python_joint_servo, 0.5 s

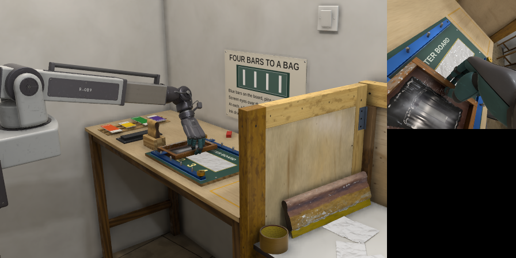R joints -5 76 170 -26 -80 101, 694 -12 33, 0 20 -98, 0 -98 -20, 12, tips 14 34 122, 23 61 122, 6 61 122, -8 28 64, -17 31 56. Torso joints 704. Base. Camera -258 -1422 645, 53 79 -29, 82 -57 -4
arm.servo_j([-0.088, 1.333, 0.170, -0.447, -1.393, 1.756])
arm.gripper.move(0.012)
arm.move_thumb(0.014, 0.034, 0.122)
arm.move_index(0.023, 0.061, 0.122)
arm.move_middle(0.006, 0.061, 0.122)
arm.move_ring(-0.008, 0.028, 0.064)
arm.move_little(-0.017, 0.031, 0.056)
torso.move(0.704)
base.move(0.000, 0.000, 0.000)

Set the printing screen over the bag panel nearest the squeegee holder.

arm.servo_j([-0.088, 1.335, 0.170, -0.445, -1.393, 1.754])
arm.gripper.move(0.025)
arm.move_thumb(0.014, 0.025, 0.122)
arm.move_index(0.023, 0.069, 0.123)
arm.move_middle(0.006, 0.068, 0.123)
arm.move_ring(-0.008, 0.028, 0.068)
arm.move_little(-0.017, 0.030, 0.060)
